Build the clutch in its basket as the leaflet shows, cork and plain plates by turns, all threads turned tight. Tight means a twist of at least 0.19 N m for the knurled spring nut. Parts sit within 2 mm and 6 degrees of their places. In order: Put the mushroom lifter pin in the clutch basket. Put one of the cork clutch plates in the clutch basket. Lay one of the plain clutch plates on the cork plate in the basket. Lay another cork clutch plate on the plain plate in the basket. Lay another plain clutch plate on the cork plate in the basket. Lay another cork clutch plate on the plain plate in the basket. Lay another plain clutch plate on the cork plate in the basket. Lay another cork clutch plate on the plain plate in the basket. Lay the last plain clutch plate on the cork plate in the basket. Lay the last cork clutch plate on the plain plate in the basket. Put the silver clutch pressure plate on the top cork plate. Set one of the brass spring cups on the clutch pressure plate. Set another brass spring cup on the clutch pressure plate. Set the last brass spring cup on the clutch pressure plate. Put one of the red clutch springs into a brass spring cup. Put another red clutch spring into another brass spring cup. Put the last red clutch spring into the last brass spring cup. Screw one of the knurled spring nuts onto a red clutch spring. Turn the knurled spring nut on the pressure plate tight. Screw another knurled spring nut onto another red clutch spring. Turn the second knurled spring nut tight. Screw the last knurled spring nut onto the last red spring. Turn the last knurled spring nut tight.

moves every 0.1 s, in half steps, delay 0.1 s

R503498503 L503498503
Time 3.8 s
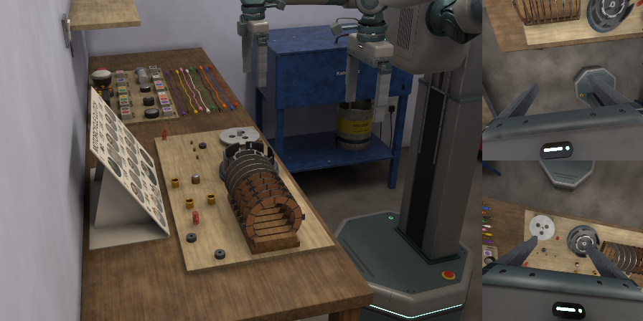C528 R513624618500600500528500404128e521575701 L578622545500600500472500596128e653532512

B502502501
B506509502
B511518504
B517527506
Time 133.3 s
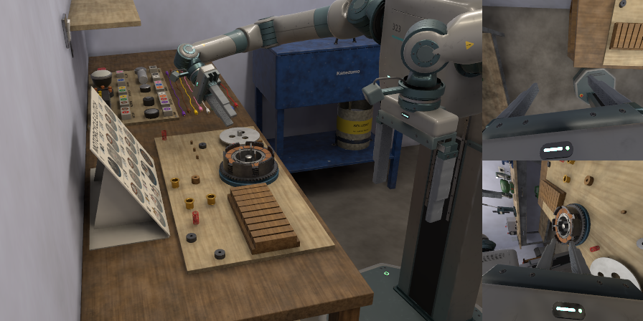C528 R496655612549560436472580553033e533607706 L573621443500600500460500592128e652532420

R509514552542514523500
R509514552542514523500
R507514553542516523500
R507514553542516523500
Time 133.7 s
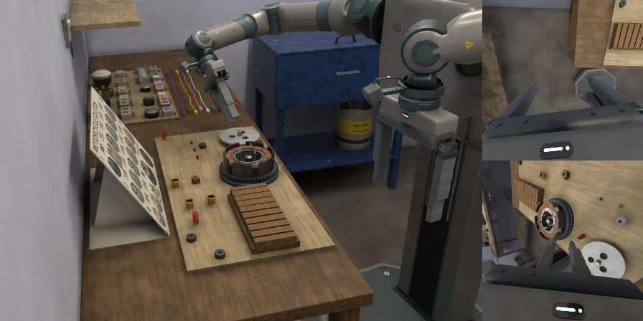C528 R498658620535579450468561573033e537597712 L573621443500600500460500592128e652532420

R507512553542514523500
R509512555542514523500
R509512555542514523500
R509510555542516523500
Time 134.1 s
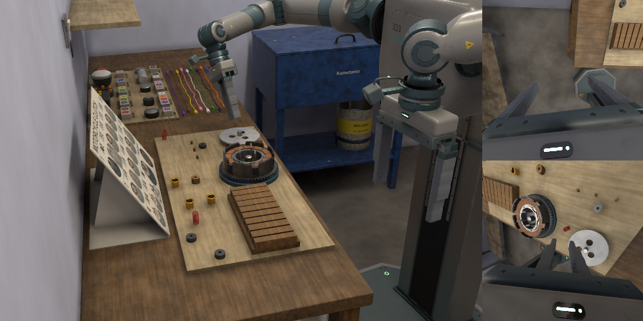C528 R499660629521592468468538587033e541591716 L573621443500600500460500592128e652532420

R509510555542516523500
R509514555540514524500
R509534549536512519500
R507554541530510517500
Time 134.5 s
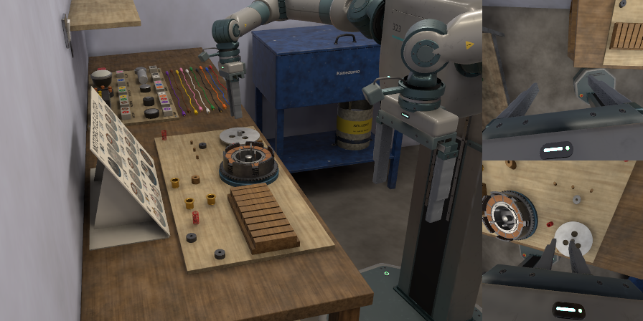C528 R500663638506599489473512596033e542589717 L573621443500600500460500592128e652532420

R506560526519506510500
R503552513
R502530506504502502500
hold
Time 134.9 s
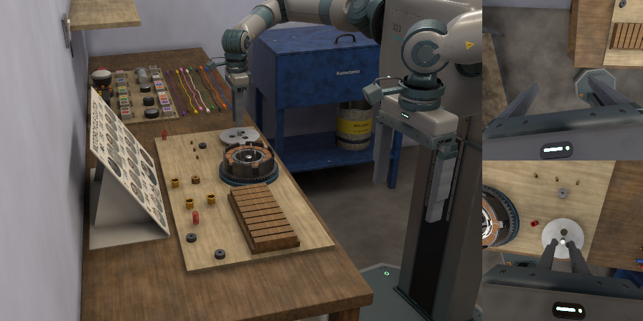C528 R500672642500600499476501597033e542592716 L573621443500600500460500592128e652532420

R503502500
hold
hold
hold
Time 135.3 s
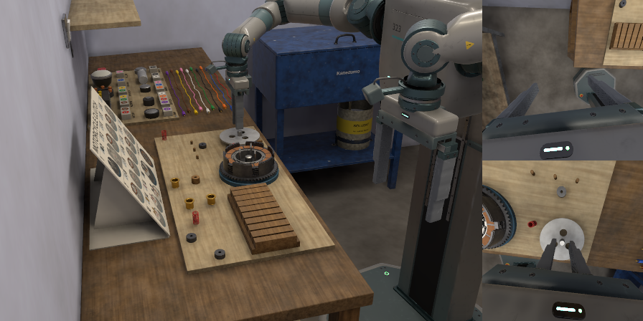C528 R501673642500600500477500597033e541593716 L573621443500600500460500592128e652532420

R503506500
R503514500
R503526500
R502534499
R502534499
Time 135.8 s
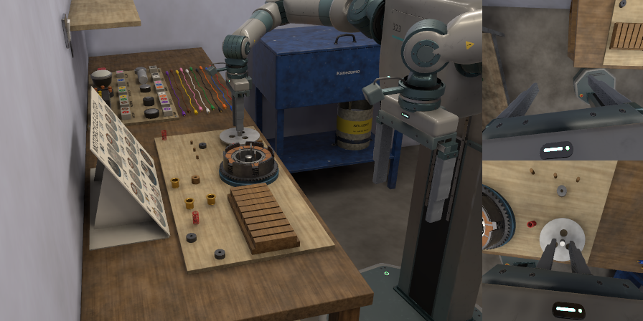C528 R501676642500600500477500597033e541594716 L573621443500600500460500592128e652532420

R502528499
R503516500
hold
R503502500
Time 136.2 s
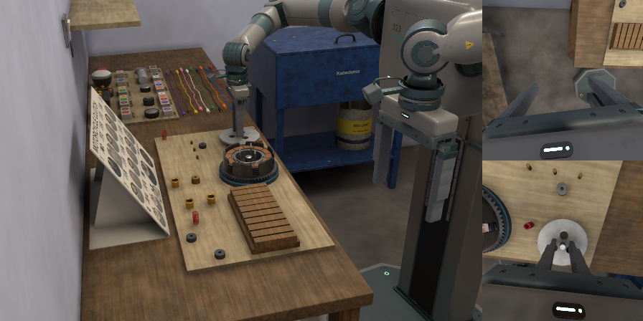C528 R501680642500600500477500597033e541596715 L573621443500600500460500592128e652532420

hold
R501498502500500500467
hold
R503498500
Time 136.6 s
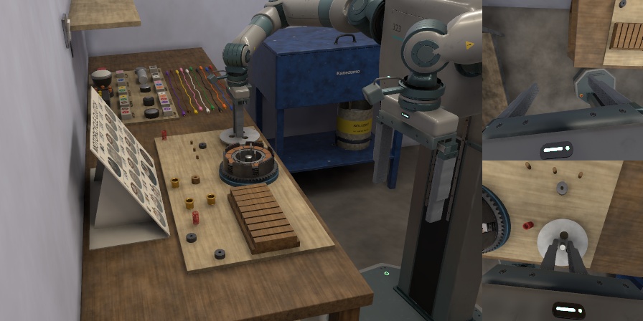C528 R501680642500600500477500597015e541596715 L573621443500600500460500592128e652532420

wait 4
R502484499
R500466500
R500432500
R502404493
